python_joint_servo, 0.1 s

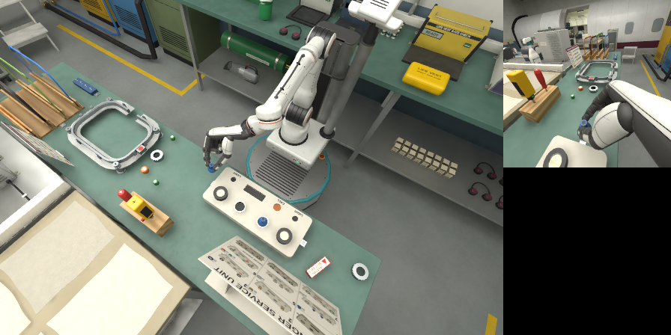R joints -4 -15 116 -68 62 111, 606 -100 129, 64 2 -76, 5 -100 1, 3, tips 22 47 176, 23 81 178, 9 63 89, -14 60 80, -31 59 72. Torso joints 272. Base. Camera 902 294 926, -41 -28 -87, -58 81 1
arm.servo_j([-0.074, -0.255, 2.017, -1.188, 1.080, 1.942])
arm.gripper.move(0.003)
arm.move_thumb(0.022, 0.047, 0.176)
arm.move_index(0.023, 0.081, 0.178)
arm.move_middle(0.009, 0.063, 0.089)
arm.move_ring(-0.014, 0.060, 0.080)
arm.move_little(-0.031, 0.059, 0.072)
torso.move(0.272)
base.move(0.000, 0.000, 0.000)

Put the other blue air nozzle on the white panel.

arm.servo_j([-0.154, -0.236, 1.979, -1.159, 1.077, 1.901])
arm.gripper.move(0.000)
arm.move_thumb(0.023, 0.061, 0.172)
arm.move_index(0.025, 0.068, 0.173)
arm.move_ring(-0.015, 0.060, 0.080)
